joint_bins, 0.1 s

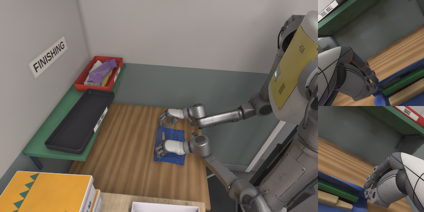R joints -6 1 -21 76 -56 -7 67, 558 -91 57, 45 21 -87, 87 8 48, 0, tips 18 47 132, 25 60 134, 7 60 134, -12 57 132. L joints 2 15 -56 79 -63 -60 107, 508 104 57, 48 7 -88, -84 -26 -48, 0, tips 18 -46 133, 25 -60 136, 6 -58 135, -12 -53 132. Torso joints 938. Base. Camera 363 647 885, 22 -71 -66, -94 -33 4

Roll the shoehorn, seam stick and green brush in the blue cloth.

127 128 129 128 127 130 128 0 128 128 128 128 128 128 128 128 128 128 128 128 127 128 128 128 127 128 129 0 128 128 128 128 128 128 128 128 128 128 128 128 128 128 128 128
